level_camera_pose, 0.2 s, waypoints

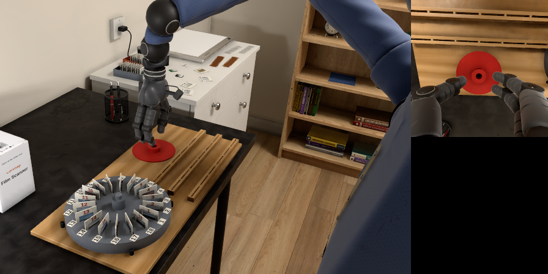R -110 624 1099, 0 100 0, -42 0 -91, 54, tips 0 -39 176, 15 37 178, -15 37 178. Camera 700, 3 50 87, 100 -7 0
R473656525500600500458500409054t500500500i500500500m500500500

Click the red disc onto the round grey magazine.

R473659526500600500458500409054
